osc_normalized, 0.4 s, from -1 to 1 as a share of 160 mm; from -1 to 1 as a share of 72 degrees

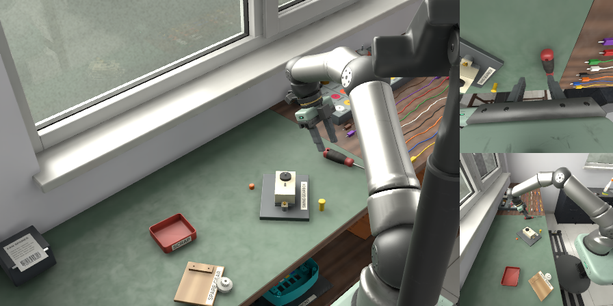R 510 -346 77, -47 -3 -88, 6 -100 0, 46. Base. Camera -283 645 1026, 62 -49 -61, -66 -75 -6

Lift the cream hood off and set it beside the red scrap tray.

[-0.029, 0.324, 0.091, -0.007, -0.104, -0.187, -0.21, 0.000, 0.000, 0.000]
